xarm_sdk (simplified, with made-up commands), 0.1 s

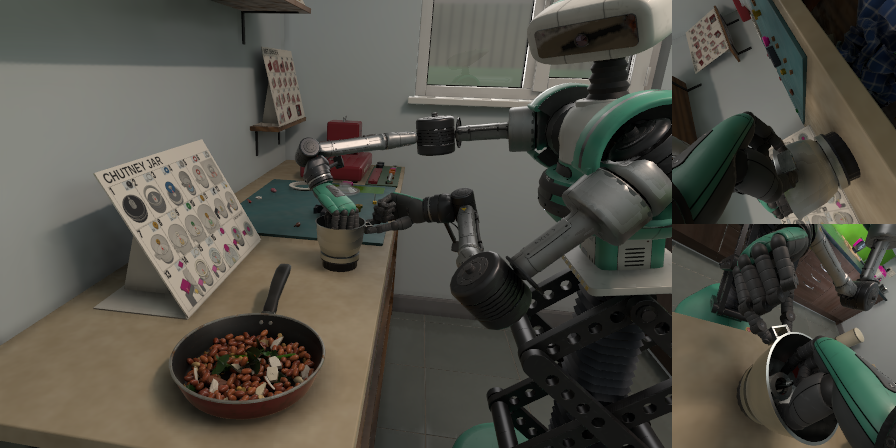R 548 -74 861, 3 6 -100, -88 48 0, 22, tips 15 21 124, 15 73 125, 6 43 72, -10 40 65, -21 39 58. L 483 -99 891, 87 40 -30, -42 91 0, 12, tips 15 -28 124, 15 -65 125, 7 -45 63, -10 -43 56, -22 -41 51. Base. Camera 394 934 1244, 15 -94 -32, -98 -17 3
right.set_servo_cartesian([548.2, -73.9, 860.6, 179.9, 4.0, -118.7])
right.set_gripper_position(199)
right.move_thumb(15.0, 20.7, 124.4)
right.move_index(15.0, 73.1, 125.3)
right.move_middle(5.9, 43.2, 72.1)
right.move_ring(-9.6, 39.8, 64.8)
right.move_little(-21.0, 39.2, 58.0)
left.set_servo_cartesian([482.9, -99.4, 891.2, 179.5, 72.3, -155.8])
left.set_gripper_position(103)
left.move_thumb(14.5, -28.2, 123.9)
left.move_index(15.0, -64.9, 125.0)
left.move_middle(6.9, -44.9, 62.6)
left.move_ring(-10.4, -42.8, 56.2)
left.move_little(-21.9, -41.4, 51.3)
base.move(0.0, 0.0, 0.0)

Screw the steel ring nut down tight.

right.set_servo_cartesian([547.4, -73.9, 861.1, 179.7, 4.0, -118.8])
right.set_gripper_position(162)
right.move_thumb(15.0, 25.7, 124.4)
right.move_index(15.0, 74.2, 125.3)
right.move_middle(5.7, 43.6, 73.8)
right.move_ring(-9.8, 39.8, 66.5)
right.move_little(-20.7, 39.3, 59.1)
left.set_servo_cartesian([482.7, -99.3, 891.5, 179.9, 72.3, -155.3])
left.set_gripper_position(0)
left.move_thumb(20.5, -64.2, 107.9)
left.move_index(21.7, -30.3, 108.5)
left.move_middle(6.9, -44.4, 62.9)
left.move_ring(-10.6, -43.1, 56.1)
left.move_little(-21.5, -41.4, 51.3)
